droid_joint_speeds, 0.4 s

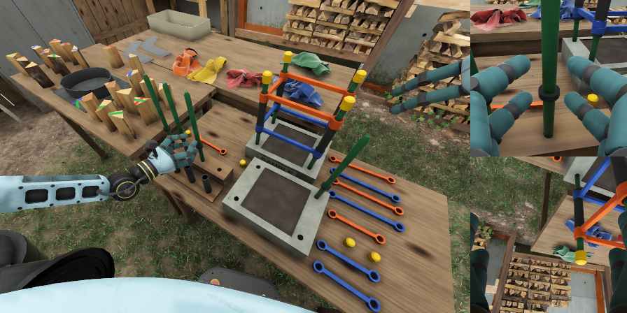R joints 133 69 -102 116 -88 91 135, 479 -297 426, 50 -7 -87, 2 100 -7, 112, tips 19 -66 131, 19 66 131, -19 66 131, -19 -66 131. L joints 72 86 -119 123 -90 -35 -115, 476 243 185, 86 -50 -10, -50 -87 0, 29, tips 19 23 131, 19 -23 131, -19 -23 131, -19 23 131. Torso joints 649. Base. Camera 125 16 631, 59 12 -80, 20 -98 0

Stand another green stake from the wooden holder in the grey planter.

[0.00, 0.00, 0.00, 0.01, 0.00, 0.00, 0.00, 0.00, 0.000, 0.000, 0.000, 0.000, 0.000, 0.000, 0.000, 0.000, 0.000, 0.000, 0.000, 0.000, 0.00, -0.19, 0.07, -0.12, 0.19, 0.01, -0.09, 0.86, 0.000, -0.017, 0.000, 0.000, 0.020, 0.000, 0.000, 0.019, 0.000, 0.000, -0.014, 0.000, 0.000, 0.000, 0.000, 0.000]
